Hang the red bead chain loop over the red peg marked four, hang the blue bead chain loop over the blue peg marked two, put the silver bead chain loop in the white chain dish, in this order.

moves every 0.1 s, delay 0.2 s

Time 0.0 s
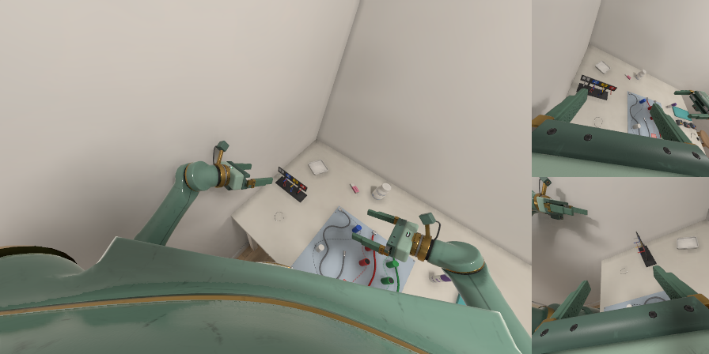C554 R575635303431544558570517570110e601594201 L495621340576550541561467428110e418608256

hold
B499499498
B496496491
B492492482
B487488474
B484485466
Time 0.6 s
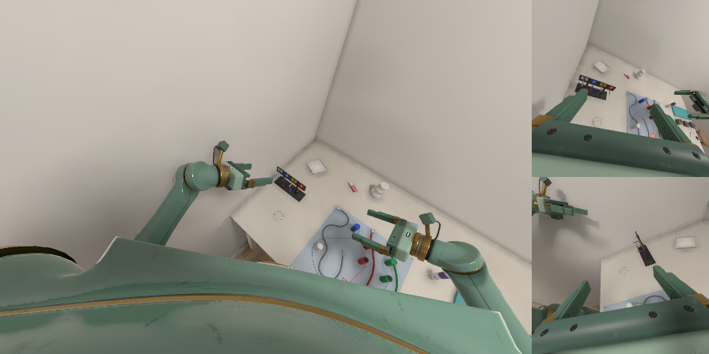C554 R575635302431544558570517570110e602594200 L495621340576550541561466428110e419608255

B480481457
B476478450
B473475445
B471473439
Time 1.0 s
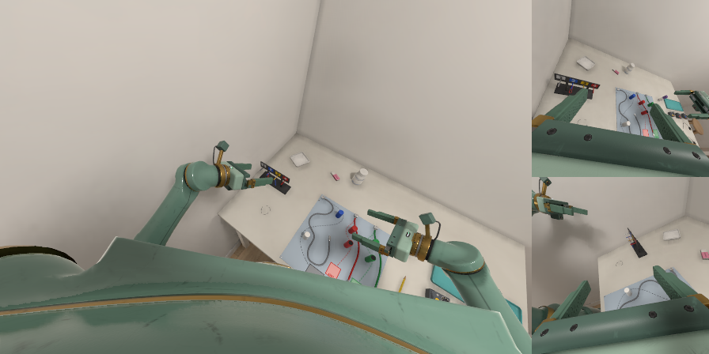C554 R575635302431544558570517570110e601594204 L495621340576550541561466428110e417608255

B468471434
B467471433
B466470431
B466470431
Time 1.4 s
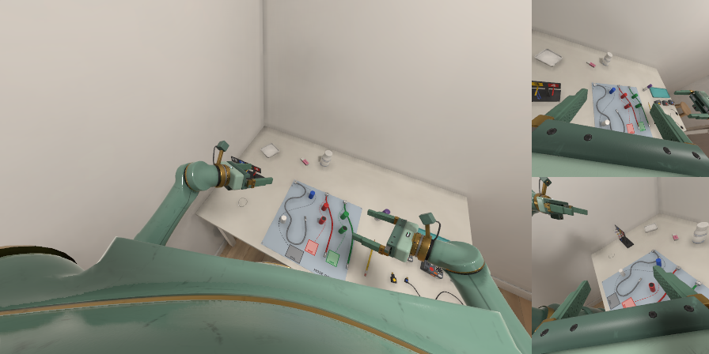C554 R575635302431544558570517570110e600594205 L495621340576550541561466428110e416608256

B466470431
B468472435
B469472437
B472475442
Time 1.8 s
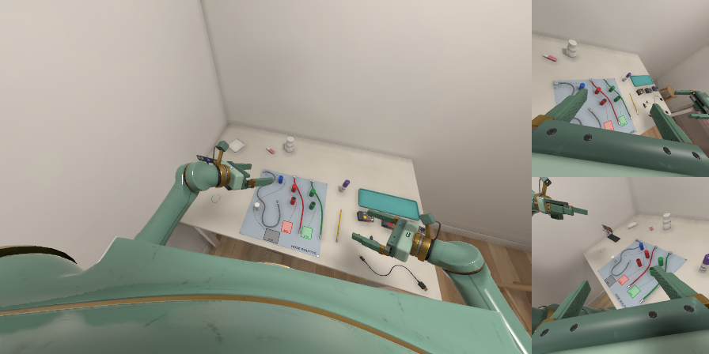C554 R574635303431544558570517570110e600594205 L495621340576550541561467428110e416608256

B475477447
B478480455
B482482462
B486486469
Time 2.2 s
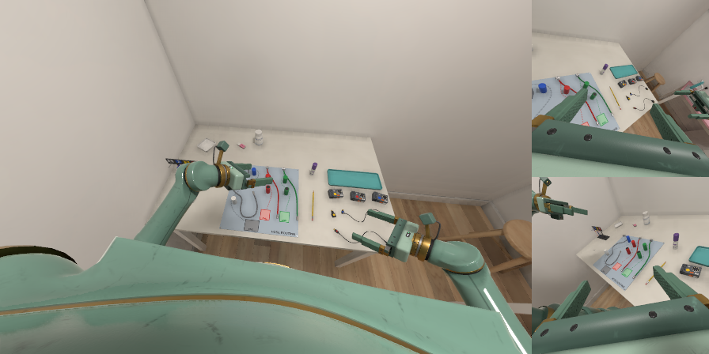C554 R574635303431544558570517570110e601594204 L495621341576550541561467428110e416608256

B490490478
B493494487
hold
hold
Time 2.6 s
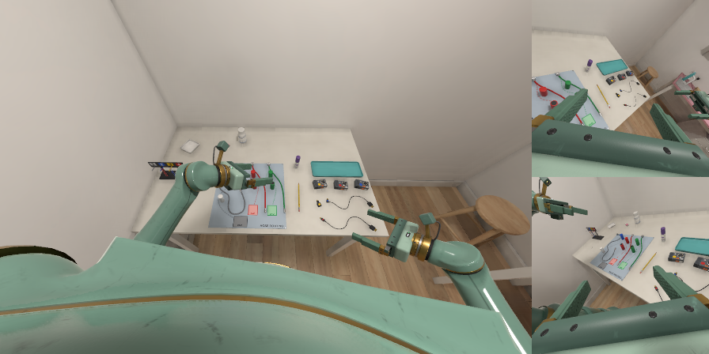C554 R574635303431543558570517570110e601594202 L495621340576550541561467428110e417608256

hold
hold
hold
hold
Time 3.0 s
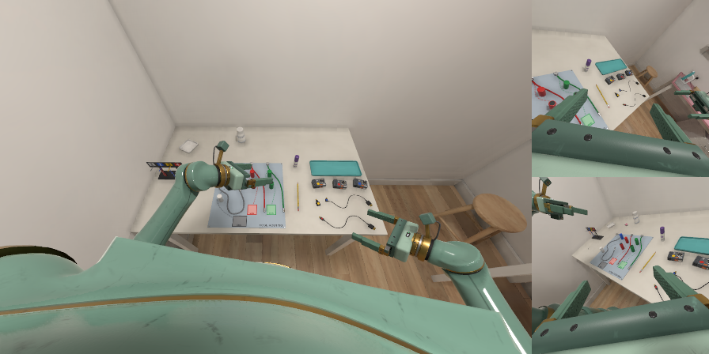C554 R575635302431544558570517570110e601594201 L495621340576550541561466428110e418608256

hold
hold
hold
hold
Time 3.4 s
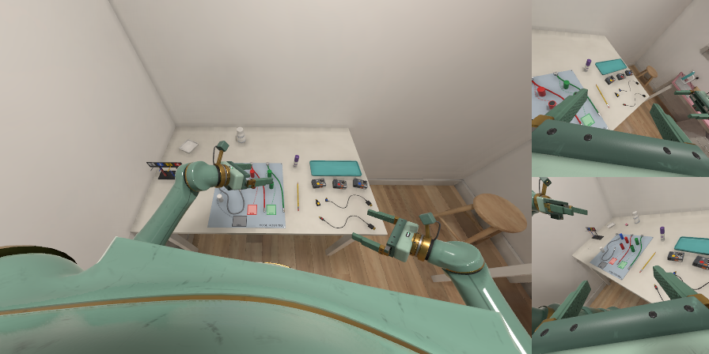C554 R575635303431544558570517570110e601594201 L495621340576550541561467428110e418608256

hold
R500502500 L500502500
R500506500e506501500 L500506500e494504503
R500510500e510504500 L500511500e490508505
R500515499e510509500 L500515500e490513506
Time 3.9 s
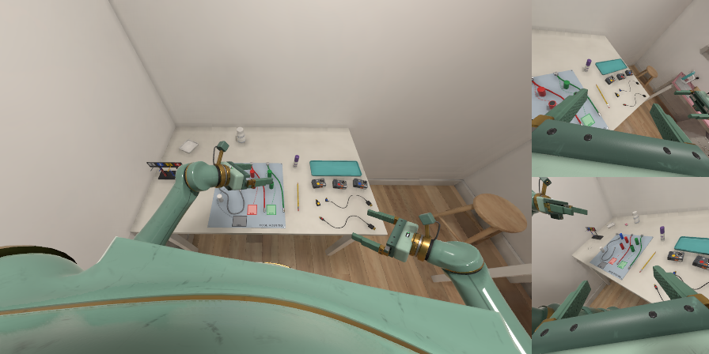C554 R575635303431544558570517570110e601594201 L495621340576550541561467428110e418608256

R500519500e508513501 L500519500e492516504
R500524500e507516502 L499524499e492518503
R500526500e505518502 L499526500e493519503
R500525500e504518502 L500525500e495520503
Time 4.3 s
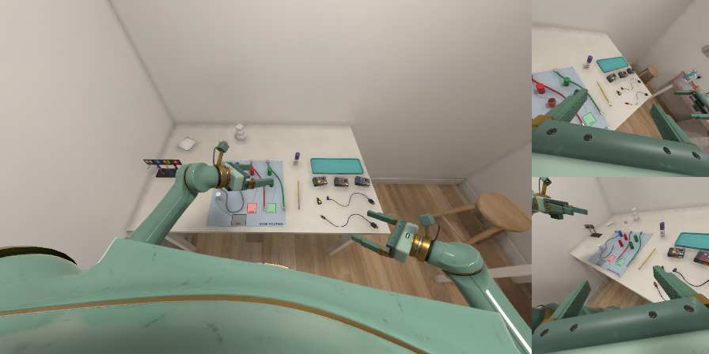C554 R574636302431544558570517570110e605590201 L495622340576550541561467428110e414606257

R500523500e504518501 L500523500e496520503
R500521500e504518501 L500521500e497520502
R499521499e504518500 L500520500e497520502
R500520499e504518500 L500520500e497520503
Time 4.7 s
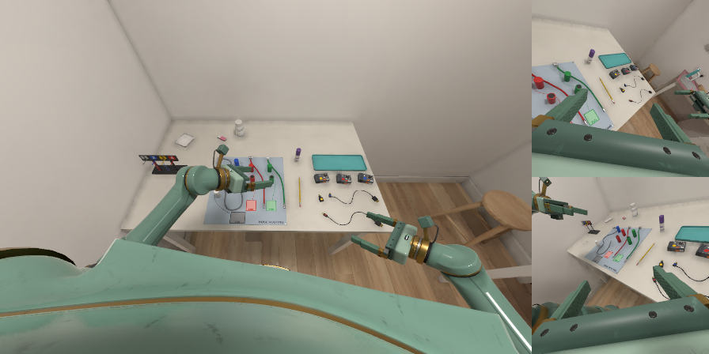C554 R574637301431544558570517570110e607589200 L495623339576550541561466428110e412605257

R500521500e504518501 L500521500e496520503
R500520500e504518501 L500521500e497520502
R500521500e503519501 L500522500e497521502
R500522500e503519501 L500521500e497520502
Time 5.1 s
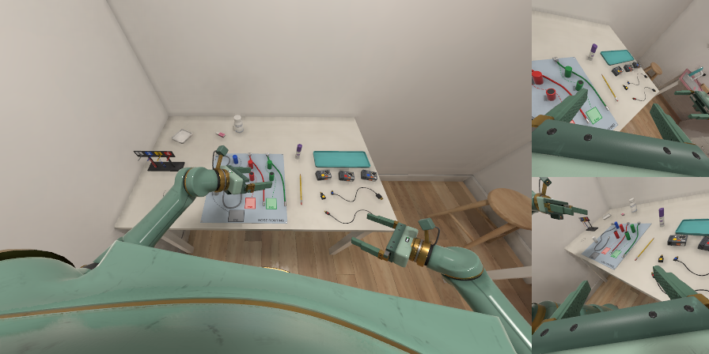C554 R574637300431544558570517570110e608587199 L495623338576550541561466428110e410604257

R500521500e503518501 L500521499e497520502
R500521500e503519501 L500522499e497521502
R500521500e503519501 L499522500e498521502
R500523500e503519501 L500522500e498521502
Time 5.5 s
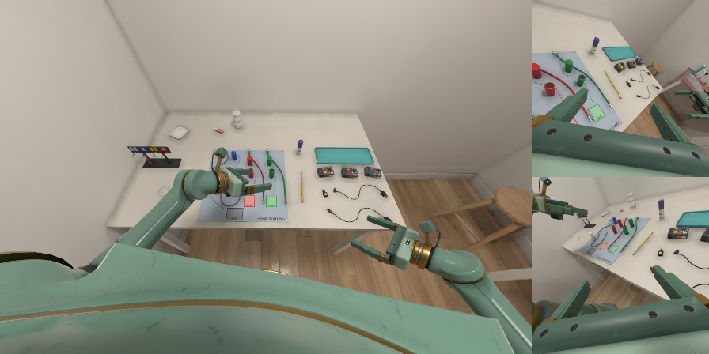C554 R574637298431544558570517570110e609586198 L494623336576550541561466428110e409604256

R500521500e503518501 L500520500e498520502
R500521499e503518501 L500520500e498521502
R500520499e503518501 L500521500e498521502
R500522500e503518502 L500522500e497521502
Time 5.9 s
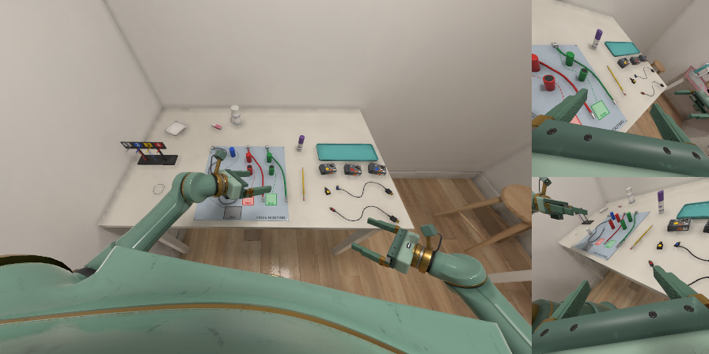C554 R573637296431544558570517570110e610584196 L494623333576550541561467428110e407603254

R500522500e503518502 L500522500e497520502
R500520500e503517502 L500521500e497520502
R499519500e504517501 L500519499e497520502
R500516500e505515501 L500515499e497520503
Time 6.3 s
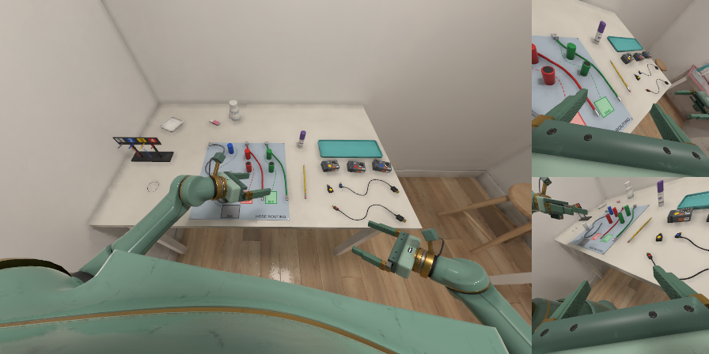C554 R573637293431544558570517570110e611583194 L493623331576550541561467428110e406603253

R500512500e505511501 L500512500e497517503
R500506500e504505501 L500506500e498509503
hold
hold
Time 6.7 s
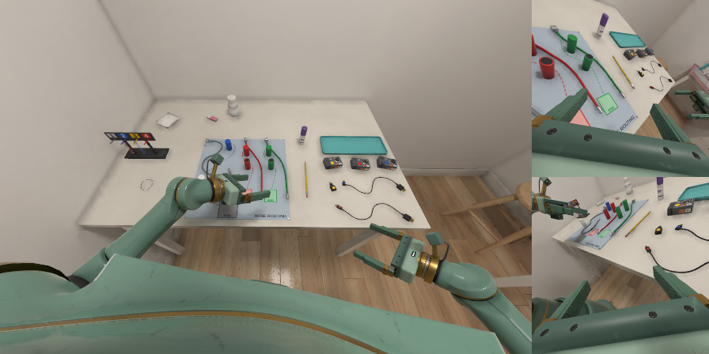C554 R572634290431544558570517570110e612580192 L493620328576550541561466428110e404603251

hold
hold
L494500501500499501500
L485500503500497501491
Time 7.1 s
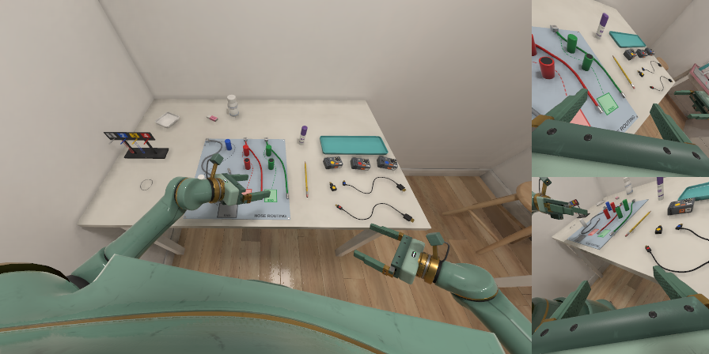C554 R572634290431544558570517570110e612580192 L493620328576550541561467428110e404603251

L472499506501495502500
L461498508501492503491
L451498510501490504500
L446499512502490504492
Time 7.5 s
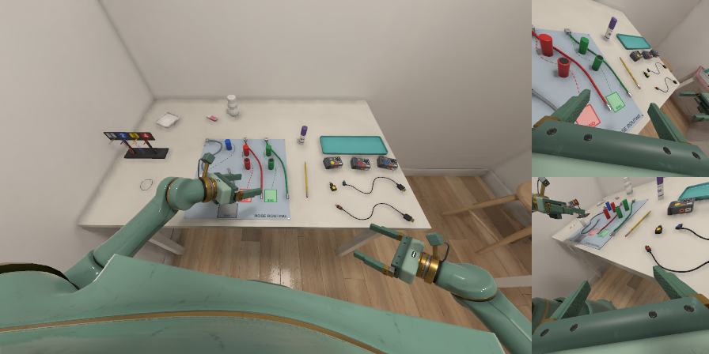C554 R572634290431544558570517570110e612580192 L485620330573551546565468431093e400601249

L445499512502490504500
L445499512501489505492
L445498512501488505500
L445498512502489505492
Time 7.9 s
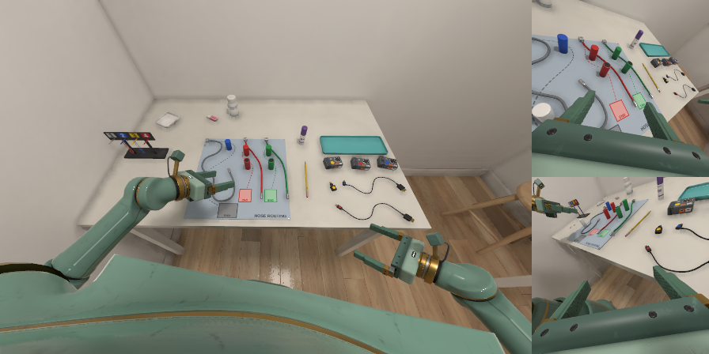C554 R572634290431544558570517570110e612581192 L459619335560555558578474443077e389593241

L443498512502489505500
L444498512501489504492
L444498512501488504500
L443499511502488505491
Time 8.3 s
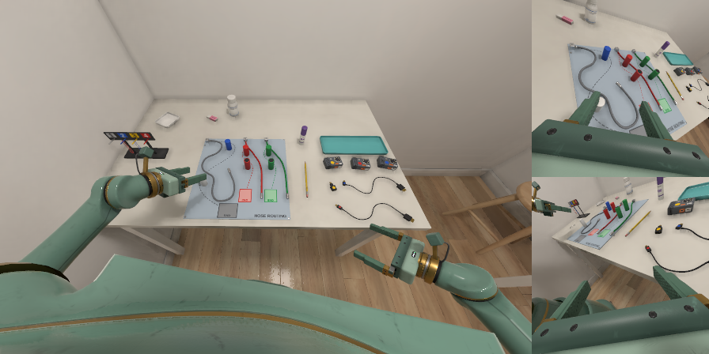C554 R572634290431544558570517570110e613581192 L436618340547557567587480455061e383587236

L443498511502489505500
L443498511501489505492
L443498511501489505500
L443498511501488505492
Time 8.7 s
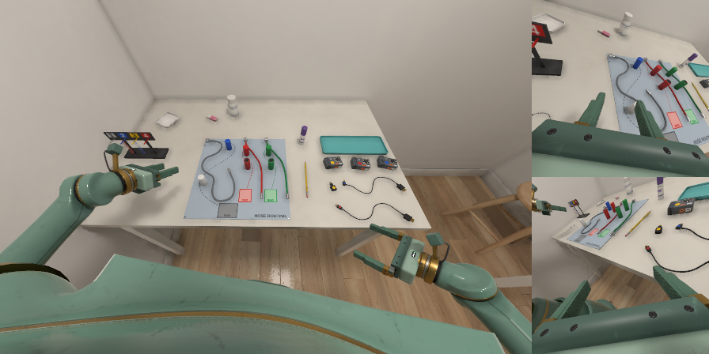C554 R572634290431544558570517570110e612581192 L416618344534558574594486467044e381584233

L443498511502488505500
L443498511502488505493
L444498510501489504500
L445498510501489504495
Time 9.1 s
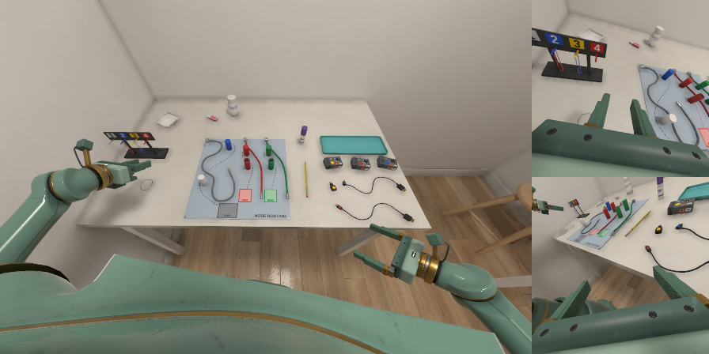C554 R572634290431544558570517570110e612581192 L392617348518558579598493483029e379581233

L452502512501491504500
L460508516501492504500
L472516521
L481521524500497501500
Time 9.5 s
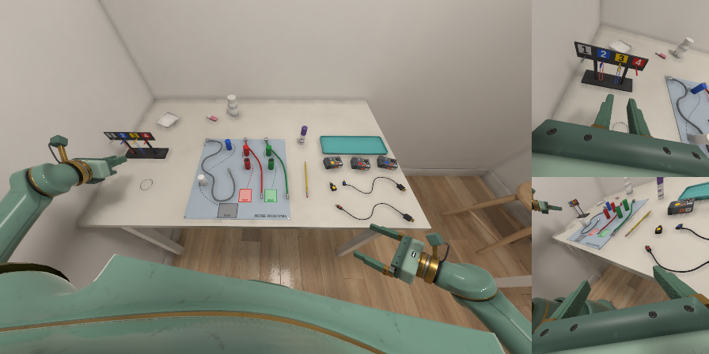C554 R572634290431544558570517570110e613581192 L369618354503558582600499497024e377580238

L489519520
L495514513
L499507505
L500502501
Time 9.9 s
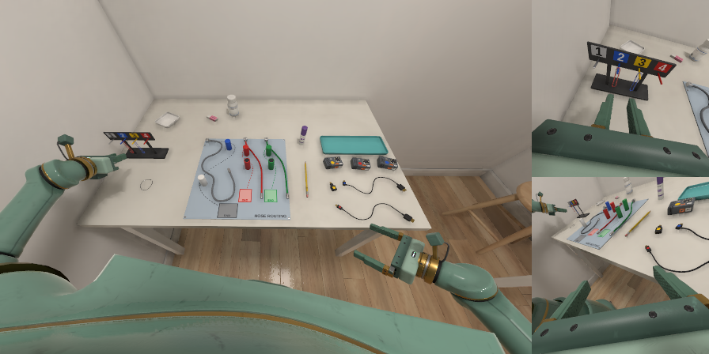C554 R572634290431544558570517570110e613580192 L364625362500558582600500500024e377581246

L500500500
hold
L500500501
L499501504
L497502508
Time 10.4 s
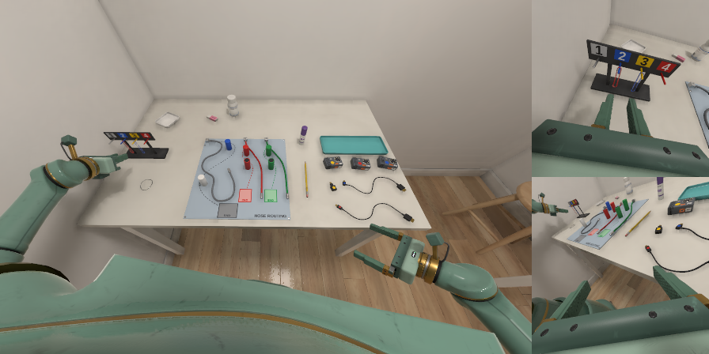C554 R572635290431544558570517570110e613581192 L364626363500558582600500500024e378582248

L493504515
L491506521
L493506523
L496504521
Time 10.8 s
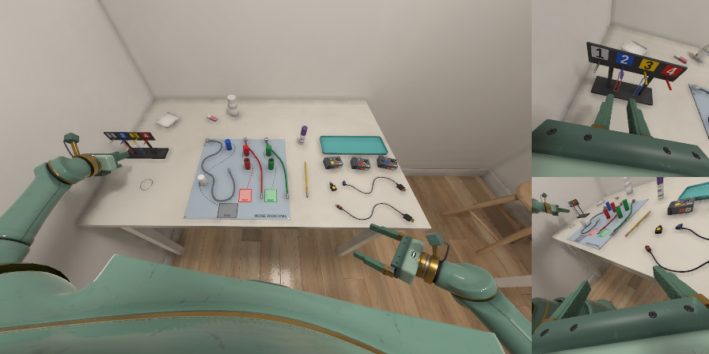C554 R572634290431544558570517570110e612581192 L362627368500558582600500500024e378582252

L498502517
L500501514501500500497
L500501511
L500501508
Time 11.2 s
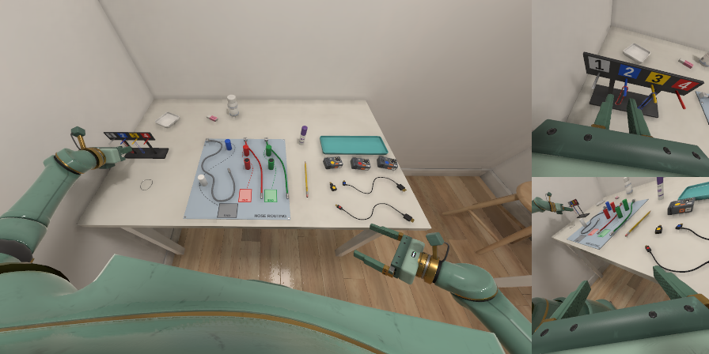C554 R572635290431544558570517570110e612581192 L360629376501558582600500499024e381582263

L500500504
hold
hold
L500500500500500500478
